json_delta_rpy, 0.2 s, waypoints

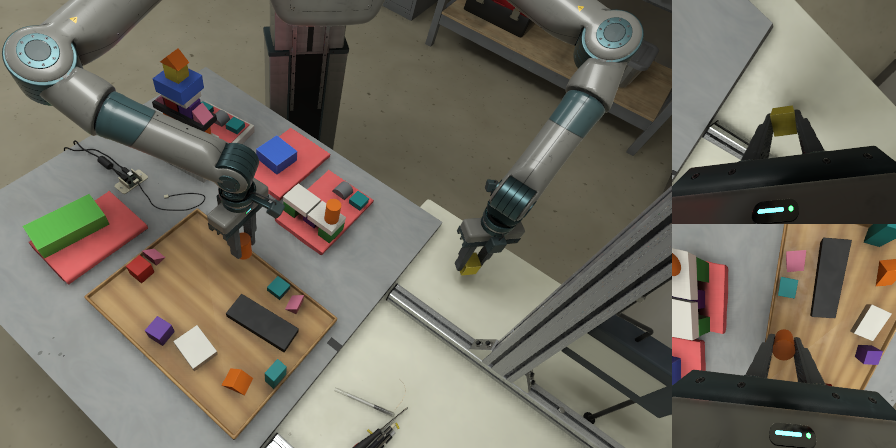R 531 -254 110, 1 0 -100, 68 -73 1, 34. L 632 272 67, 1 0 -100, 5 100 0, 38. Base. Camera 1087 -263 1015, -53 21 -82, 21 97 11

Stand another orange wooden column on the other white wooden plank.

{"right": {"position": {"x": -52.8, "y": 53.5, "z": 14.1}, "rotation": {"roll": 0.1, "pitch": 0.5, "yaw": -1.0}, "grip": 0.00}, "left": {"position": {"x": 0.1, "y": -0.1, "z": 0.1}, "grip": 0.00}, "base": {"forward": 0.1, "left": 0.0, "turn_left": 0.0}}
